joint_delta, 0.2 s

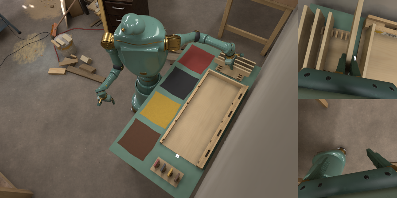R joints 3 -3 18 105 135 125 117, 342 -329 722, 0 0 -100, 0 -100 0, 110. L joints -48 27 80 99 86 -94 36, 31 724 910, 18 33 -93, 88 -47 0, 11. Torso joints 340. Base. Camera 1109 303 2396, -44 -14 -89, -12 99 -9

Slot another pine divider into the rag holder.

R500500501499501499500500 L515506468557484476577489 B500500500
